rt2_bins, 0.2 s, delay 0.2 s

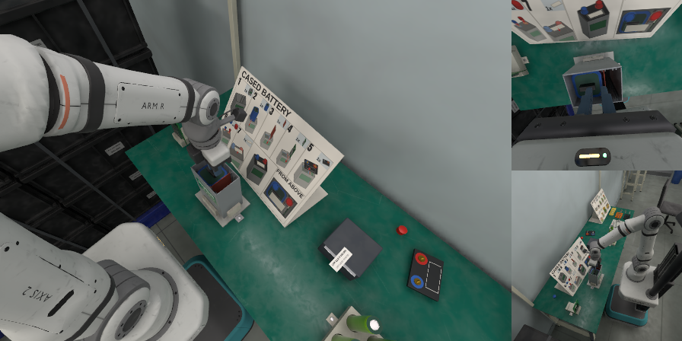R 391 95 1006, 0 -1 -100, -13 -99 1, 15. Base. Camera 228 -207 1537, 37 35 -86, 69 -73 0

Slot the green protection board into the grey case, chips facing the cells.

0 136 167 133 129 129 70 219 128 128 128
